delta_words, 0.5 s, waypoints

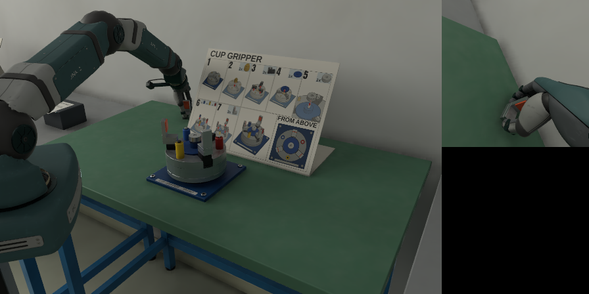R -140 485 1302, 15 99 -2, 13 0 99, 32, tips 15 22 124, 24 69 125, 6 69 125. Base. Camera 505, -1 43 90, 100 3 0

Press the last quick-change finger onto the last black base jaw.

R left 3 up 68 near 43 cw 1 close 16t502525493i498485496m500490497 B500500500
